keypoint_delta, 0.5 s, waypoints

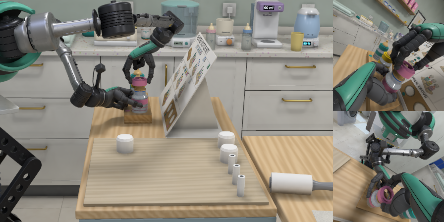R -79 498 1822, 0 100 1, -100 0 5, 44, tips 15 17 124, 25 77 125, 6 76 125, -11 43 56, -22 42 51. L -83 577 1819, 93 36 9, 9 1 -100, 50, tips 15 -15 124, 23 -80 125, 6 -80 125, -9 -40 59, -21 -39 53. Base. Camera 642, 1 32 95, 100 -2 0

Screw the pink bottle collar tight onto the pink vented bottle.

R501517498484500505514500504t502526494i498487498m500487496r500500500l501500500 L500500500499500515501500485t501479496i499512498m500511498r499498498l500499499 B500500500
